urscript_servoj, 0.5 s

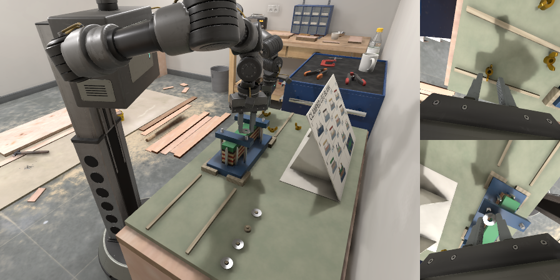R joints 106 15 -112 101 -70 12 69, 515 -119 183, 0 0 -100, -96 -27 0, 27. L joints 96 25 -126 70 -60 15 -59, 621 305 78, 0 0 -100, -30 -96 0, 32. Torso joints 780. Base. Camera 498 -843 600, -12 83 -54, 99 13 -2
servoj([1.8529, 0.2672, -1.9484, 1.7597, -1.2216, 0.2103, 1.2054]) # right
rq_move(193) # right
servoj([1.6765, 0.4383, -2.1910, 1.2292, -1.0505, 0.2689, -1.0371]) # left
rq_move(182) # left
set_torso([0.780])
set_base([0.000, 0.000, 0.0000])

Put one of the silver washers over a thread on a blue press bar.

servoj([1.8415, 0.2887, -1.9606, 1.7547, -1.2162, 0.1981, 1.1779]) # right
rq_move(255) # right
servoj([1.6764, 0.4394, -2.1911, 1.2292, -1.0500, 0.2691, -1.0378]) # left
